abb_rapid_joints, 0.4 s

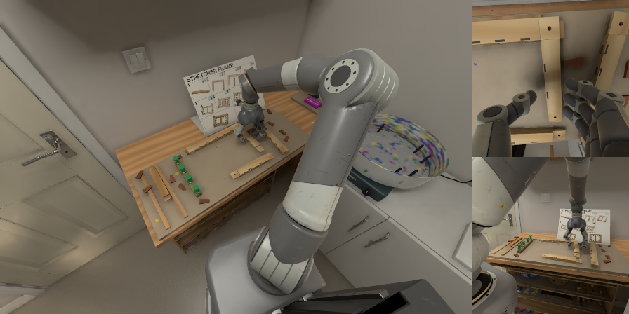R joints 55 37 54 101 -57 70 73, 588 -156 64, 1 -4 -100, 16 -99 4, 51, tips 0 -38 176, 30 35 178, 0 35 178, -30 35 178. Torso joints 708. Camera 11 130 692, 59 -22 -78, -35 -94 0
MoveAbsJ [55.4,37.3,53.8,100.7,-56.6,70.5,73.4], vmax, fine, tool0;
g_MoveTo 50.5;
Set_thumb [0.0,-38.5,176.1];
Set_index [30.3,35.3,177.8];
Set_middle [0.0,35.3,178.0];
Set_ring [-30.3,35.3,178.2];
Set_torso [708.4];

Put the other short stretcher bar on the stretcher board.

MoveAbsJ [57.9,27.5,53.1,111.2,-47.1,65.7,107.7], vmax, fine, tool0;
g_MoveTo 54.3;
Set_thumb [0.0,-40.3,176.1];
Set_index [30.3,37.9,177.7];
Set_middle [0.0,37.9,177.9];
Set_ring [-30.3,37.8,178.1];
